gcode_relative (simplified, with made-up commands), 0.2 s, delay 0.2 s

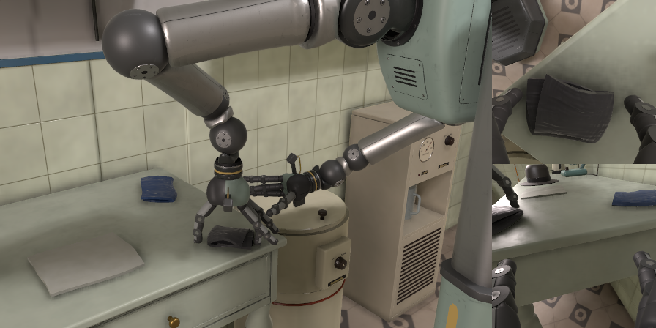R 455 234 856, -6 98 -18, 100 6 0, 126, tips 0 -75 145, 23 101 131, 0 74 147, -23 103 129. L 265 389 873, 0 1 -100, 41 91 1, 114, tips 0 66 145, 23 -100 132, 0 -65 147, -23 -102 129. Camera -634 701 1393, 87 -34 -34, -37 -93 0

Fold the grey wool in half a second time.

T2 G91 G1 X0.0 Y0.0 Z0.0 A0.0 B0.0 C0.0 S113.6
